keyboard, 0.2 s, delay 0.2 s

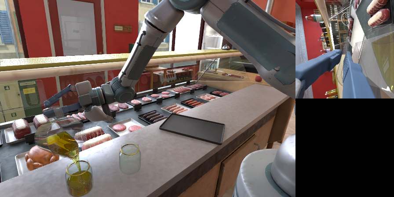R -311 229 511, -90 19 -40, 30 92 -25, 9. Camera 473, 1 33 94, 100 -2 0

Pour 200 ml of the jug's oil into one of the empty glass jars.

> d1 r2 s2 i1 j1 x9
